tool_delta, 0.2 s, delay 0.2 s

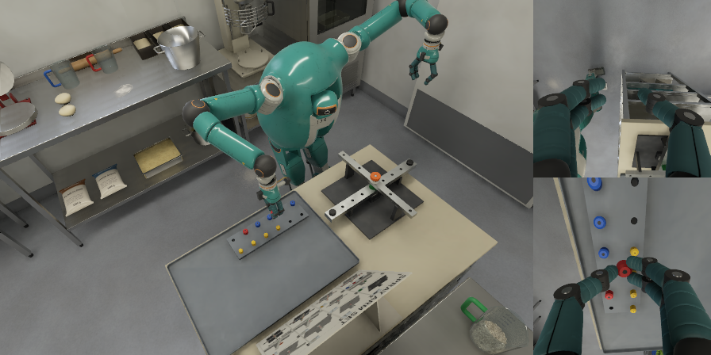R -80 992 673, 1 100 -4, 55 -4 -83, 10, tips 0 -13 145, 12 13 146, -12 14 146. L 580 878 1235, 0 100 -1, 54 -1 -84, 40, tips 0 29 146, 12 -29 146, -12 -28 146. Base. Camera 1099, -8 76 64, 99 10 0

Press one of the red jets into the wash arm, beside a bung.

R597524481500501500490t500512495i500489495m500490496 L500500500500500500501t500500500i500500500m500499501 B500500500
